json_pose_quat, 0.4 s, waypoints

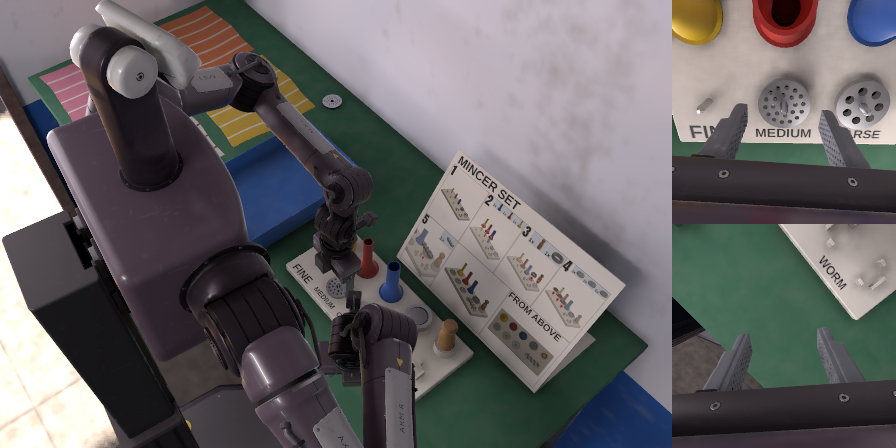R 239 -188 162, 10 18 -98, 86 -51 0, 60. L 354 42 61, 0 0 -100, 3 -100 0, 66. Base. Camera -35 -602 1267, 31 51 -80, 85 -53 -1
{"right": {"position": [0.239, -0.188, 0.162], "rotation": [0.051, -0.863, -0.494, -0.090], "gripper": 0.060}, "left": {"position": [0.354, 0.042, 0.061], "rotation": [0.001, -1.000, -0.016, -0.001], "gripper": 0.066}, "base": [0.000, 0.000, 0.000]}

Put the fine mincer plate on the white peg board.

{"right": {"position": [0.239, -0.187, 0.162]}, "left": {"position": [0.357, 0.082, 0.117], "gripper": 0.073}, "base": [-0.001, 0.000, 0.000]}
